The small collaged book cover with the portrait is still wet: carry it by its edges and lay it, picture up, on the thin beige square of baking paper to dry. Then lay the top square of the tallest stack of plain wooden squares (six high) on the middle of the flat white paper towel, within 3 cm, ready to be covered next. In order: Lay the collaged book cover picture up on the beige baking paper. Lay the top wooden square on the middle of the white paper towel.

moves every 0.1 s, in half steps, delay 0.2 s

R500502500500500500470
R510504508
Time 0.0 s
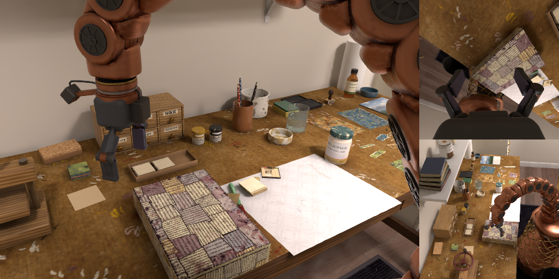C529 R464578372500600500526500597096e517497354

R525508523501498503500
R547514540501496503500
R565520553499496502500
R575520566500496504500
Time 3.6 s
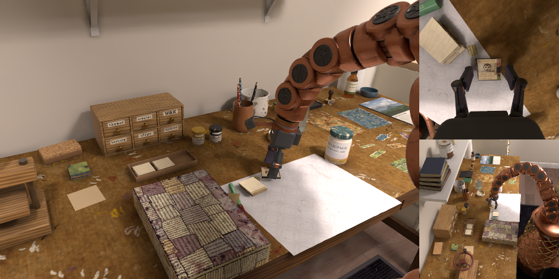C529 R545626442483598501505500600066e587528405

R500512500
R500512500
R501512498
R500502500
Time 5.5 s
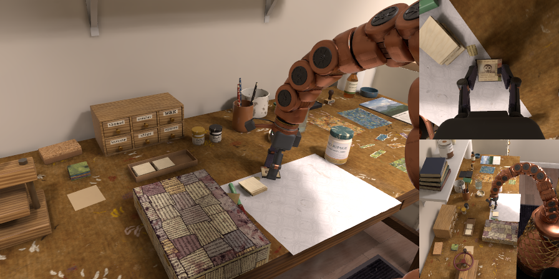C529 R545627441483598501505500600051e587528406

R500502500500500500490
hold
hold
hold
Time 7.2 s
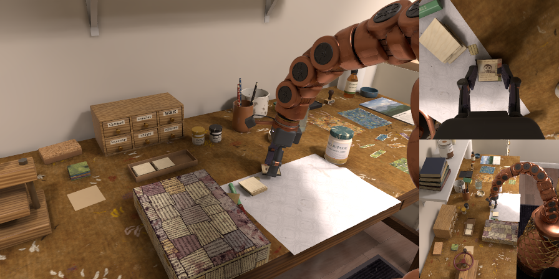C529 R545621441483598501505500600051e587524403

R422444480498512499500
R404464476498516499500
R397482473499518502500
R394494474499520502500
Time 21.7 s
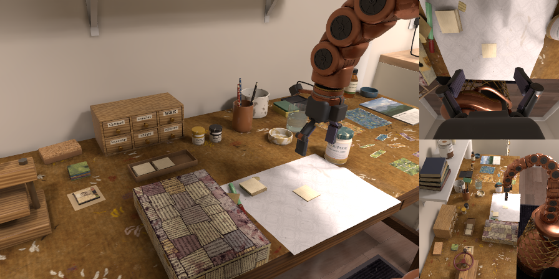C529 R565595419499600500583500556096e595498379

R500502500
hold
hold
hold
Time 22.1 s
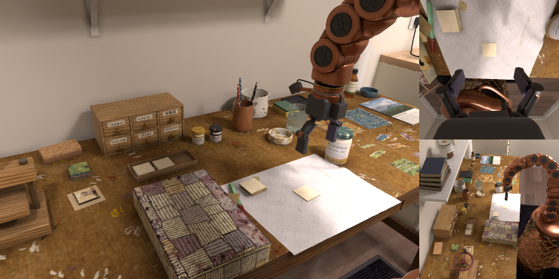C529 R566594419500600500583500556096e595498379

hold
hold
hold
hold
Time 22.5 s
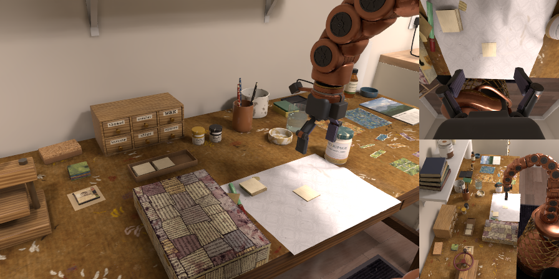C529 R565594419500600500583500556096e595498379

hold
hold
hold
hold
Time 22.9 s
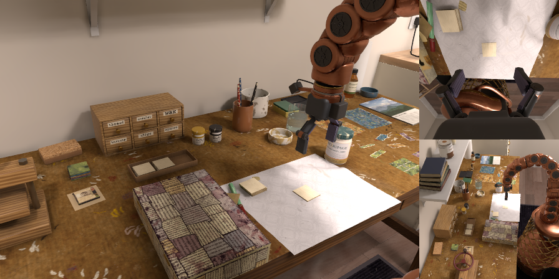C529 R566594419500600500583500556096e595498379

done
